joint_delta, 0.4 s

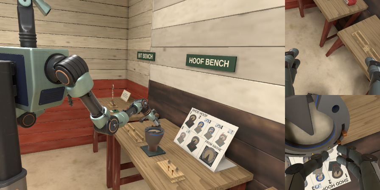R joints 27 6 75 -12 -60 -40, 705 -347 185, 64 -28 -71, 64 72 29, 15, tips 0 -16 145, 12 16 147, -12 15 146. L joints 5 0 125 0 -89 111, 543 236 280, 67 -1 -75, 27 -93 25, 126, tips 0 75 145, 12 -74 147, -12 -74 147. Torso joints 840. Base. Camera -456 -837 675, 86 46 -22, 48 -87 4

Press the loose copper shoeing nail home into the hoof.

R419574663578404524499t500499500i500499500m500500500 L497498508499497499499t500500500i500501500m500501500 B500500500
